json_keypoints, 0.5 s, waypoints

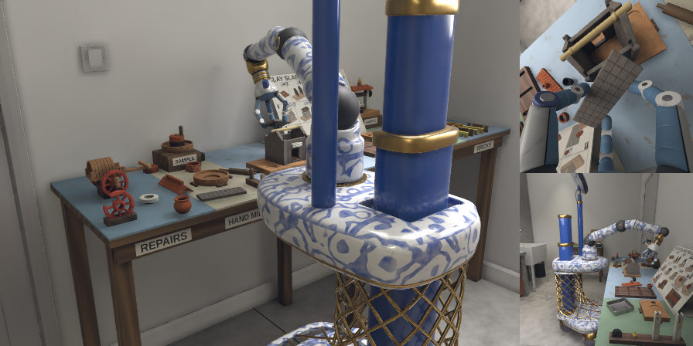R 545 -198 128, -46 0 -89, 79 46 -41, 66, tips 0 -36 147, 37 23 148, -38 23 148. Base. Camera -738 807 442, 77 -56 -29, -59 -80 -3
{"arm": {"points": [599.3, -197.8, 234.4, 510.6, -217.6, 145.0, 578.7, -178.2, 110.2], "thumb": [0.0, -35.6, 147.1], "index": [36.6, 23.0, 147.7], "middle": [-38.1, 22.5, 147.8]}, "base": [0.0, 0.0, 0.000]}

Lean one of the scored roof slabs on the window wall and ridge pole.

{"arm": {"points": [586.2, -178.0, 233.4, 487.1, -183.5, 157.2, 543.8, -172.6, 115.8], "thumb": [0.0, -30.2, 145.7], "index": [37.8, 20.1, 147.6], "middle": [-38.9, 19.6, 147.7]}, "base": [0.0, -0.8, 0.000]}
